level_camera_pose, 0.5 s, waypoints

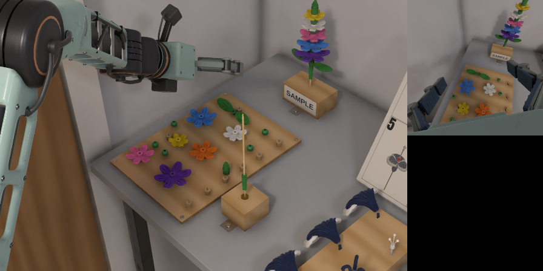R -40 763 1052, 44 62 66, 90 -24 -37, 138. Base. Camera 919, -4 66 75, 100 6 0
R490691513544562566590476463138 B500500500

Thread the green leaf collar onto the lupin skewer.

R495704526555558560579489439138
